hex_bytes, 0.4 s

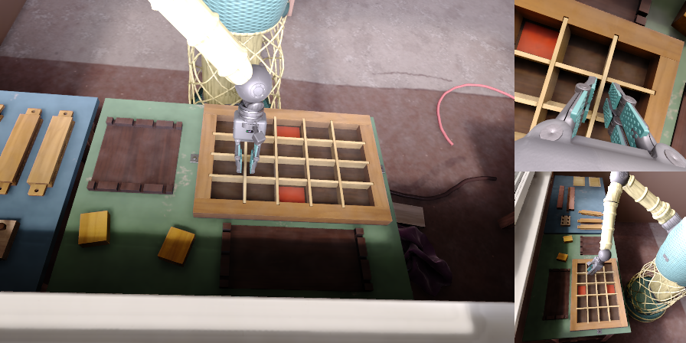R 51 786 490, 0 93 -37, -100 0 0, 24. Camera 836, 9 86 51, 99 -10 0

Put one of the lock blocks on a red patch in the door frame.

9518AA7437E8804848A01
